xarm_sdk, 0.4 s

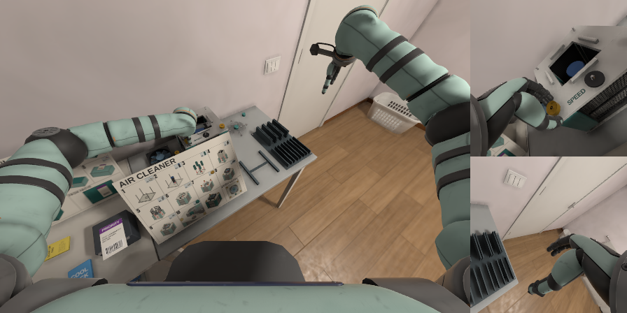R 620 -322 406, -3 0 -100, 84 -54 -3, 69, tips 12 -2 104, 18 80 105, 3 80 105. L 561 207 189, 0 -1 -100, -80 -60 0, 34, tips 12 -16 104, 18 -63 105, 3 -63 105. Base. Head 0 52. Camera 78 0 706, 61 0 -79, 0 -100 0
right.set_servo_cartesian([620.0, -322.1, 406.3, -178.3, 1.1, 57.2])
right.set_gripper_position(723)
right.move_thumb(12.1, -1.5, 104.0)
right.move_index(17.9, 79.7, 105.3)
right.move_middle(3.3, 79.6, 105.3)
left.set_servo_cartesian([561.0, 207.2, 188.9, 179.8, -0.5, -53.3])
left.set_gripper_position(358)
left.move_thumb(12.3, -16.1, 104.4)
left.move_index(18.0, -62.6, 105.1)
left.move_middle(3.2, -62.8, 105.0)
base.move(0.0, 0.0, 0.0)
head.move(0.0, 51.5)

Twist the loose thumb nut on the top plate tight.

right.set_servo_cartesian([620.2, -322.6, 406.2, -178.3, 1.1, 57.2])
right.set_gripper_position(724)
right.move_thumb(12.2, -2.0, 104.2)
right.move_index(18.0, 80.4, 105.3)
right.move_middle(3.3, 80.2, 105.3)
left.set_servo_cartesian([560.6, 206.5, 189.9, 179.9, 0.3, -24.7])
left.set_gripper_position(363)
left.move_thumb(12.4, -16.2, 104.4)
left.move_index(18.0, -61.9, 105.1)
left.move_middle(3.2, -62.9, 104.9)
head.move(-0.1, 51.4)
